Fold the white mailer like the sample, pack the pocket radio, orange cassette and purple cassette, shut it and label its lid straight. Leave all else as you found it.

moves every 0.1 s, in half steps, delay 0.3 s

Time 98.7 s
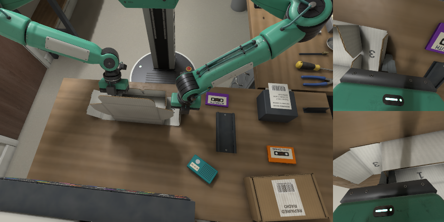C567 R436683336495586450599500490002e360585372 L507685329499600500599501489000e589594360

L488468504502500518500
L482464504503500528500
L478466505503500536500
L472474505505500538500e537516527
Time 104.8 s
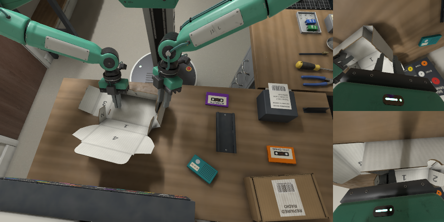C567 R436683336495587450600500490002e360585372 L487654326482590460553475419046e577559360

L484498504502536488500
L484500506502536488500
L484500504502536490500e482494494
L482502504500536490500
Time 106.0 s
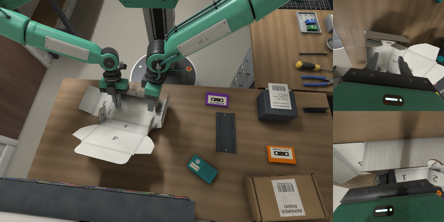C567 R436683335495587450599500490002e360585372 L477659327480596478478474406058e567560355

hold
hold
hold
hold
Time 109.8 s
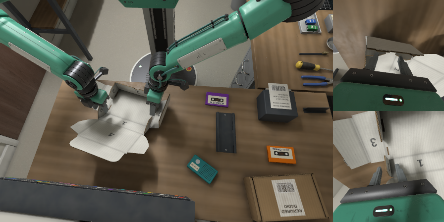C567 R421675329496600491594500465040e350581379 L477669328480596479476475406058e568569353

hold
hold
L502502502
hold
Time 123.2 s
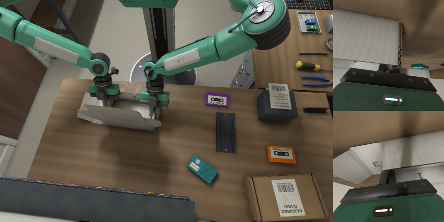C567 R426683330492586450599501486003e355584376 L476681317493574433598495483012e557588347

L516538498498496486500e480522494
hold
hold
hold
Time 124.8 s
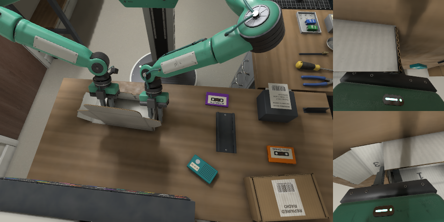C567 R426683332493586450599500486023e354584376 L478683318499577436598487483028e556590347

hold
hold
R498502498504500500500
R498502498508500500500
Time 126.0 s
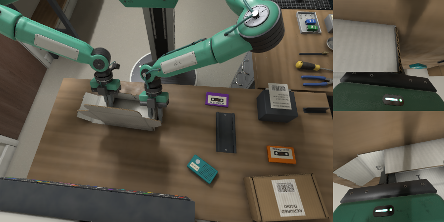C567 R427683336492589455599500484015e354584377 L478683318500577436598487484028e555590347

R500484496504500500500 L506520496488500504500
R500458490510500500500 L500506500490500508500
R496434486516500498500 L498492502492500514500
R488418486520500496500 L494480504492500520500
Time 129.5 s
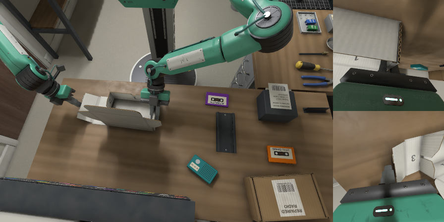C567 R394682338534594495593465486000e325589408 L476679318489574434599501484009e563591348

R540520495505500536500
R534532497505500538500e566492420
R526524497505500534500e558504435 Le494498496
R520506500503500524500e537508459
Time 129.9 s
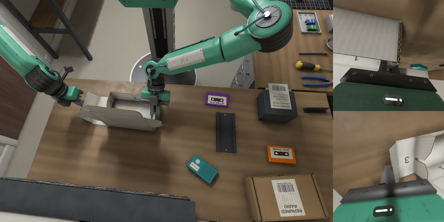C567 R402682336522597497596477485000e334584395 L477679318490574433599500485009e563591348

R514494500
R508486500500500498500
R508476500498500492500
R510470500498500488500
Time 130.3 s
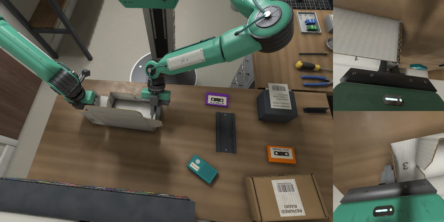C567 R407686336502600500599498485000e342584386 L477679318490574433599500484009e562590348

R514466500498500480500
R518466500495500470500
R524470499493500464500
R528476497493500460500
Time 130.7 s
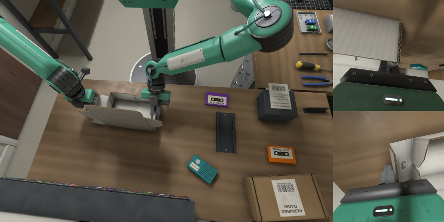C567 R408681335508600499599492485000e338584390 L477679318489574433599500485009e562590348

R528482497495500460500
R526488495493500462500
R524494497493500462500
R522496499493500460500
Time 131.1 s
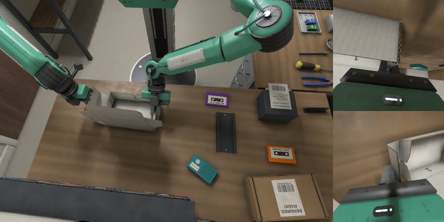C567 R413676335534594495593465486000e331589399 L477679318490574433599500485009e562590348

R518494500495500460500
R518496500495500462540
R512498500495500474540
R506496500498500488540
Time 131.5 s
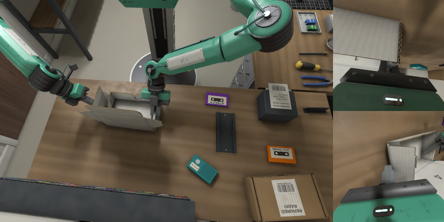C567 R418674334559580491579440488000e326599406 L477679318490574433599500484009e562590348

R504494502498500498521e502496496
R502496502
R502500502500500500500
hold
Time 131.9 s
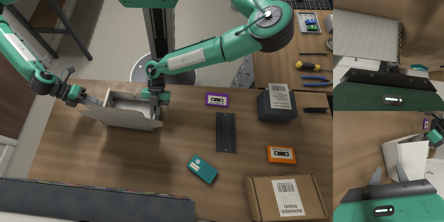C567 R419674334571570489569428489055e325603408 L477679318488574433599501484009e562590348

R508490500500500502500
R514480500500500504500
R522482499502500512500
R524488497505500522497
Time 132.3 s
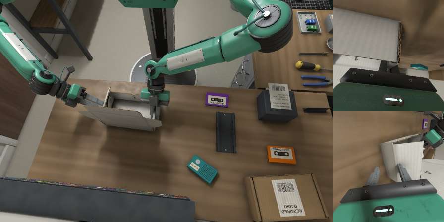C567 R419674334571570489569428489054e325602408 L476679318489574433599500484009e562590348

R524494497505500528500
R522498497505500530500
R516502500505500528500
R512502500505500526500e533460457
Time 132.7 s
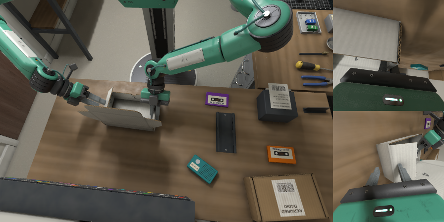C567 R423671333563577490576437488051e329595401 L476679318489574433599500484009e562590348

R508502500502500520500e527472467
R508502500e518486480
R504502502500500504500e512498488
Re506502494
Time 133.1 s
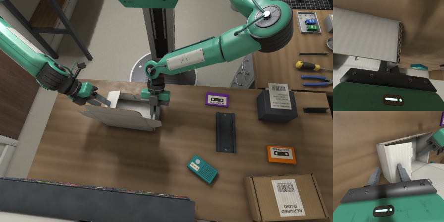C567 R426671333546588493587453487051e335588393 L477679318489574433599500484009e562590348

hold
hold
hold
R510504502504500516500
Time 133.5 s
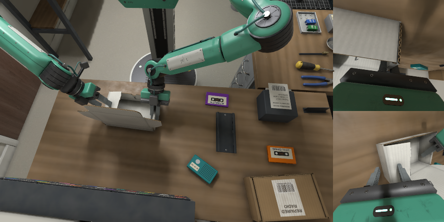C567 R426671333544590493589456487051e336587393 L477679318489574433599500484009e562590348

R516506500507500532500
R516506498505500538500
R508506498505500538504
R500506502505500538500
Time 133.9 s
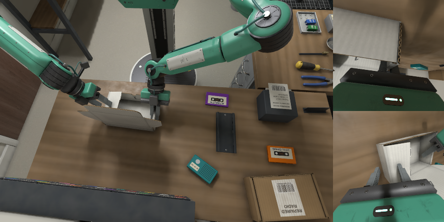C567 R427671333537593495592462486051e341584388 L477679318489574433599500484009e562590348

R496506500503502536490
R506512498489502528500
R512518494475502523490e547476471
R508520490464500515500
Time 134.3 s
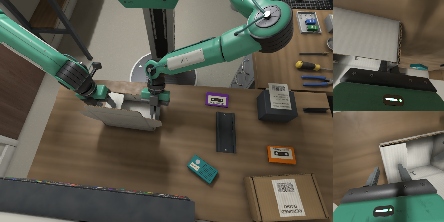C567 R428673332511599498598489485055e353577379 L477679318489573433599501484009e562590348

R498518486462500509495
R492518484462500507500e488534500
R492516482462500507497e484548500
R490514480460500507500
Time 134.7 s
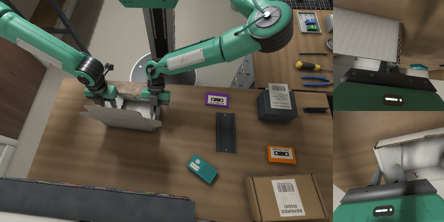C567 R429676330497598478599500485035e359573375 L477679318489573433599501484009e562590348

R491512478460500507500
R496512482460500507500
R496512484462502505500
R498506490476502503500
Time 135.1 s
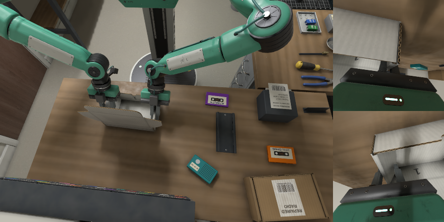C567 R428679326493587452599500485032e356581375 L477679318489573433599500485009e562590348

R496502496490500502484
R492496502
R488496504498500502500
R490498504
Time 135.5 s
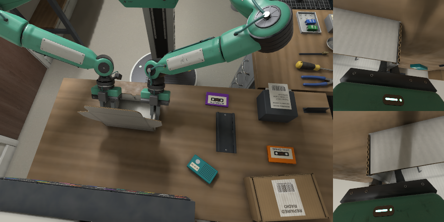C567 R428681324491575435599499485032e357587374 L477679318489573433599500485009e562590348

hold
hold
R496500502502502502490
R496500502502502502490
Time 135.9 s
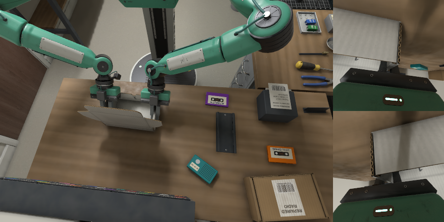C567 R426680324491574433599498486020e355587375 L477679318489573433599501484009e562590348

R496500500500502504490
R500500500500500504493
hold
hold
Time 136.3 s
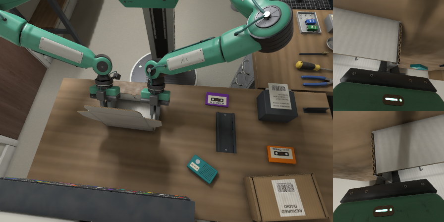C567 R426680324491574433599498485012e355587375 L477679318489573433599500484009e562590348

hold
R502500500502500500497
hold
hold
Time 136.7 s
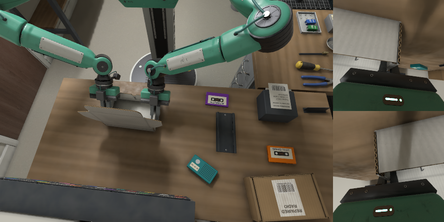C567 R425680324490574433599500485009e355587375 L477679318490574433599500485009e562590348

R498508502502500504500
R496518502502500508500
R492526502502502510500
R488534502504502514500
R486542504504502516508
R482548504506504518500
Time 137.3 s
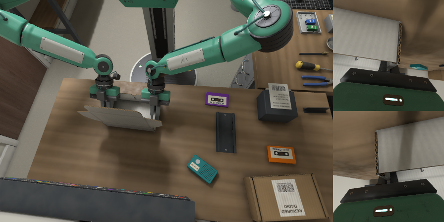C567 R425681324488573433599503486010e356587374 L477679318489574433599501485009e562590348

R482540502504504516500
R482538500500506514504
R482536500500506512500
hold
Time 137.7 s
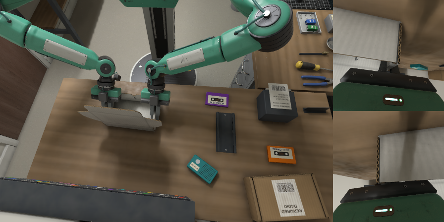C567 R425683324485574435599509488012e359587373 L477679318489574433599501485009e562590348

R482536500
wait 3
R482536500498506510516 L502504502502500498519
hold
R486534500498506510500
hold
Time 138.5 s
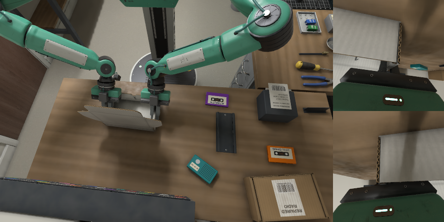C567 R425683324485575435599509488012e359587373 L477679318489574433599501485009e561590348

hold
hold
R492520496490502502500
R496506498488502496500
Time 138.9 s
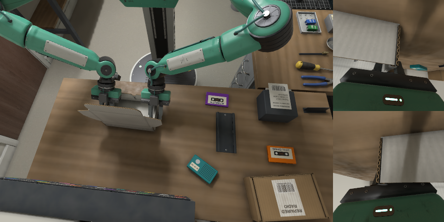C567 R424684325482577438598512487028e360586372 L477680318490574434599500485028e562590348

R502492500486502490500
R506480500486502484500
R508460508494500484503e474484519 L500478508504500500503
R506436520506500490500e476454521 L504448516512500500500
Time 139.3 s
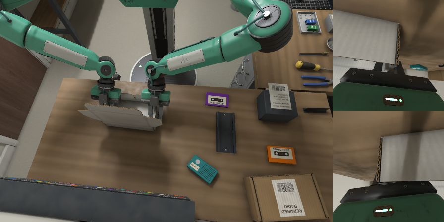C567 R424684325484577438599509486028e358587373 L477680318490574434599500485028e562590348

R505422526516504494500e482436520 L515428522520498498500
R501424530524510491500e487434522 L527424529528492497500
R499438530528516487504 L543442527530486499500
R495454522526522483500 L562468513528478501500
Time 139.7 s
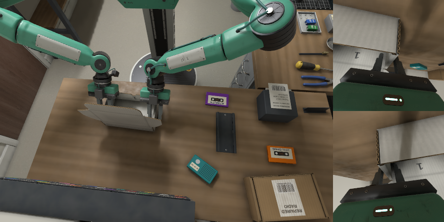C567 R425674327491578439599500485031e353579378 L477673319490578438599500485031e565582350

R494466514522526483500 L576488502526472501500
R492474510520528484500 L580496500524470501500e559492527
R492476508518528484500 L580496498522470503500e557494529
R490478510518528484500 L578494498522470503500e555500529
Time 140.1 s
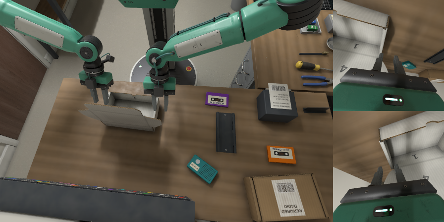C567 R424661332492590457595493469035e349570383 L490662323498590457600502500031e576575355

R490478508518530484500 L576494492522468501500e547504525
R490480508520530484500 L572496480520466502500e537502521
R490478506518530484500 L563496461516466502540
R490478506518530484500 L551496441512466502540
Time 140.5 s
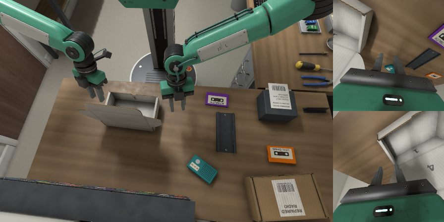C567 R423657334495595470586488450035e345569386 L505662322503596471598503520031e588574361

R492478506516530484500 L538496421508466500540
R490478506516530484500 L524498405504468500528
R488476502516530486500 L514500398500470500500e449512467
R488476500516530486500 L512504396498470500500e443516465
